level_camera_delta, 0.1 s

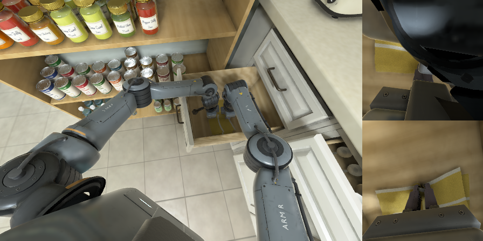R 296 709 308, 24 97 1, 7 0 -100, 16. L 191 707 305, 26 97 1, 5 0 -100, 4. Base. Head 31 69. Camera 1180, 0 93 36, 100 0 0

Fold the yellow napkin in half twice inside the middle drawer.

R501503498501500500515 L500501500500500500501 B500500500
